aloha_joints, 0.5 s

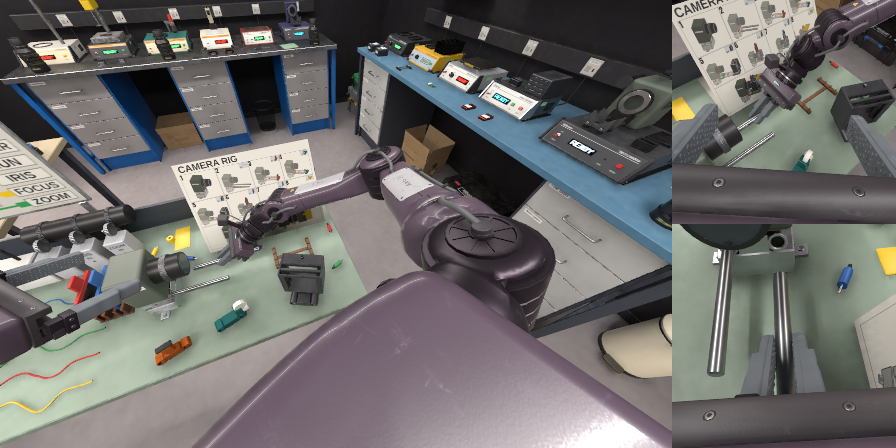R joints 67 40 -98 76 -18 15 -119, 607 -65 62, 33 72 -61, 91 -42 0, 14. L joints 50 63 -32 126 -59 9 -101, 472 80 365, 34 -78 -53, -92 -38 -3, 110. Torso joints 822. Base. Camera 109 -55 677, 43 -45 -78, -72 -69 0
[0.870, 1.103, -0.567, 2.199, -1.028, 0.152, -1.756, 1.00, 1.165, 0.702, -1.714, 1.334, -0.312, 0.268, -2.073, 0.13, 0.822, 0.000, 0.000, 0.000]

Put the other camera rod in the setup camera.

[0.868, 1.104, -0.566, 2.201, -1.027, 0.153, -1.756, 1.00, 1.157, 0.551, -1.705, 1.206, -0.313, 0.247, -2.053, 0.00, 0.822, 0.000, 0.000, 0.000]
